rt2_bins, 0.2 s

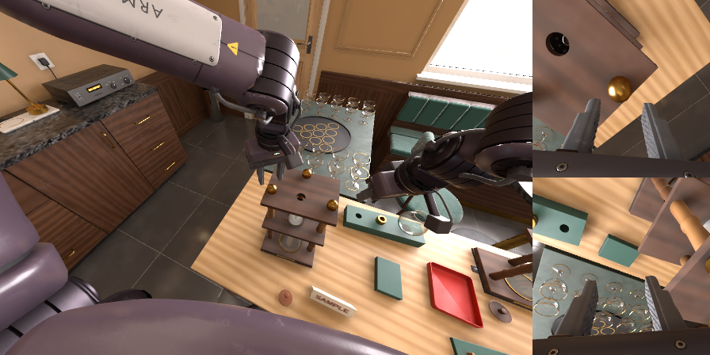R 440 -199 371, 33 13 -93, -34 94 1, 45. L 431 62 395, 4 2 -100, -48 87 0, 40. Base. Head 11 49. Camera 131 14 745, 64 13 -76, 19 -98 0

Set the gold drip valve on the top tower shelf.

0 141 107 101 129 126 99 131 133 136 131 135 117 197 163 128 128 128 128 128
